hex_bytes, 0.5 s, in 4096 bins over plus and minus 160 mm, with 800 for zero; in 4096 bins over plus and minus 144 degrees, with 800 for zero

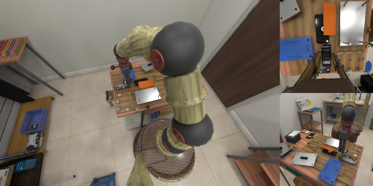R -92 659 470, 5 100 -2, 26 -3 -96, 36. Camera 761, 0 88 47, 100 0 0

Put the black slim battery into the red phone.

5B177A95B802805802C37
